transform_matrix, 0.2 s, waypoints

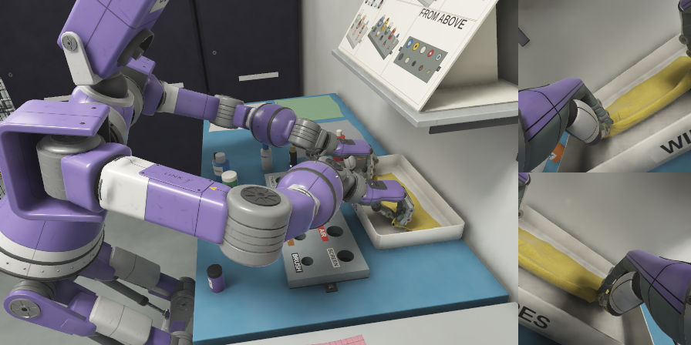R 688 -90 31, 37 0 -93, 93 -1 37, 0, tips 17 47 121, 21 59 125, 4 55 123, -13 56 122. L 688 94 31, 37 0 -93, -93 0 -37, 0, tips 12 -43 121, 21 -52 126, 4 -55 124, -13 -52 122. Base. Camera 344 -743 597, 5 85 -52, 99 -11 -8
right matrix: 0.006 0.927 0.375 0.688 1.000 -0.007 0.000 -0.090 0.003 0.375 -0.927 0.031; gripper: 0.000; thumb: 0.017 0.047 0.121; index: 0.021 0.059 0.125; middle: 0.004 0.055 0.123; ring: -0.013 0.056 0.122
left matrix: -0.001 -0.930 0.369 0.688 -1.000 0.002 0.002 0.094 -0.003 -0.369 -0.930 0.031; gripper: 0.000; thumb: 0.012 -0.043 0.121; index: 0.021 -0.052 0.126; middle: 0.004 -0.055 0.124; ring: -0.013 -0.052 0.122
base: 0.000 0.000 0.000

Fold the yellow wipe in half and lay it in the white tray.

right matrix: 0.007 0.930 0.367 0.687 1.000 -0.006 -0.004 -0.090 -0.001 0.367 -0.930 0.032; gripper: 0.032; thumb: 0.014 0.021 0.125; index: 0.021 0.072 0.126; middle: 0.004 0.072 0.126; ring: -0.013 0.067 0.121
left matrix: 0.000 -0.929 0.371 0.687 -1.000 0.001 0.003 0.094 -0.003 -0.371 -0.929 0.031; gripper: 0.032; thumb: 0.015 -0.021 0.124; index: 0.021 -0.071 0.126; middle: 0.004 -0.070 0.125; ring: -0.014 -0.070 0.122
